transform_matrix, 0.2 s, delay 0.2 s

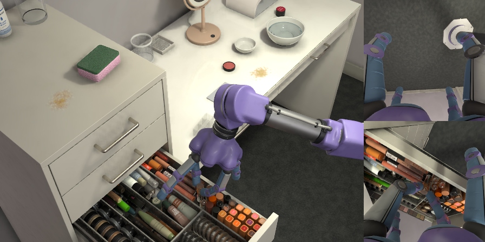R 745 -253 97, 31 20 -93, -54 84 0, 15, tips 0 -17 179, 124 0 173, 0 18 178, -124 0 173. L 444 406 314, 0 0 -100, 0 -100 0, 195, tips 0 110 179, 110 0 179, 0 -110 179, -110 0 179. Camera 742 462 1099, 4 -69 -73, -100 -2 -4
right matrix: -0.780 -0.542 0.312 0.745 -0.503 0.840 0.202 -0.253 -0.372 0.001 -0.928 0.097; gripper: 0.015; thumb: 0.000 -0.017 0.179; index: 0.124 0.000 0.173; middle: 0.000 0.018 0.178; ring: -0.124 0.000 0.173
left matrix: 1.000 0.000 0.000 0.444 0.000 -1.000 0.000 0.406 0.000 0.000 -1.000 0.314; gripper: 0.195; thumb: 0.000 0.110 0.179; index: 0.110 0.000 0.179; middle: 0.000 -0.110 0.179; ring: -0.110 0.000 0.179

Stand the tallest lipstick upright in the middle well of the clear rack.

right matrix: -0.780 -0.542 0.311 0.745 -0.503 0.840 0.203 -0.253 -0.372 0.002 -0.928 0.157; gripper: 0.000; thumb: 0.000 -0.009 0.174; index: 0.119 0.000 0.176; middle: 0.000 0.007 0.173; ring: -0.115 0.000 0.177
